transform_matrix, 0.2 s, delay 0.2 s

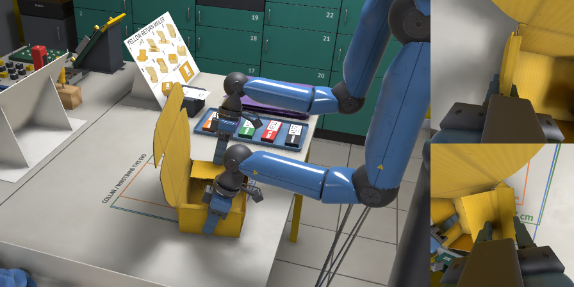R 482 -103 90, 15 32 -94, 12 -95 -30, 48. L 464 131 26, 30 3 -95, 7 -100 -1, 16. Base. Camera 283 1117 877, 15 -85 -51, -98 -18 2
right matrix: 0.981 0.122 0.151 0.482 0.069 -0.945 0.319 -0.103 0.182 -0.302 -0.936 0.090; gripper: 0.048
left matrix: 0.951 0.074 0.300 0.464 0.068 -0.997 0.030 0.131 0.302 -0.009 -0.953 0.026; gripper: 0.016
base: 0.000 0.000 0.000

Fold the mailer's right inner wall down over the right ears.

right matrix: 0.983 0.147 0.110 0.483 0.071 -0.857 0.511 -0.113 0.170 -0.494 -0.853 0.089; gripper: 0.040
left matrix: 0.950 0.073 0.302 0.464 0.067 -0.997 0.029 0.130 0.304 -0.007 -0.953 0.023; gripper: 0.011
